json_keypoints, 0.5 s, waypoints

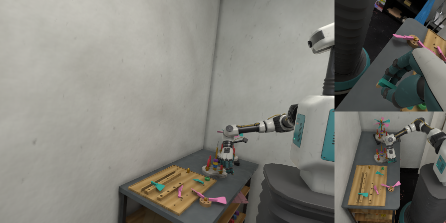R 264 -402 93, -21 3 -98, 14 99 0, 6, tips 15 36 124, 23 57 125, 6 57 125, -10 43 56, -22 42 51. Base. Camera 283 776 545, 33 -94 -12, -94 -34 9
{"arm": {"points": [289.1, -406.1, 210.4, 262.6, -415.0, 92.9, 266.2, -389.3, 93.0], "thumb": [14.9, 36.3, 124.1], "index": [23.3, 57.3, 124.9], "middle": [5.7, 57.2, 125.1], "ring": [-10.1, 43.5, 55.7], "little": [-22.0, 42.1, 50.6]}, "base": [0.0, 0.0, 0.000]}

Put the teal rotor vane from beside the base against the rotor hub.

{"arm": {"points": [290.2, -406.0, 210.1, 264.0, -412.1, 92.7, 266.7, -392.3, 92.8], "thumb": [16.1, 46.3, 120.7], "index": [22.5, 52.7, 123.3], "middle": [6.3, 52.4, 123.6], "ring": [-10.4, 42.9, 55.9], "little": [-21.6, 42.1, 50.6]}, "base": [4.4, -1.3, 0.212]}
